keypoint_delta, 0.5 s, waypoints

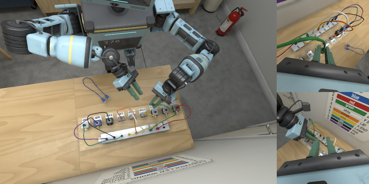R 54 637 211, 58 59 -56, -51 -27 -82, 24. L 144 751 198, -43 81 -41, -79 -11 61, 15. Base. Camera 1847, 8 94 33, 100 -9 0

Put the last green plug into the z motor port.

R445537519448551526503525526 L488582531608489417593481458 B500500500
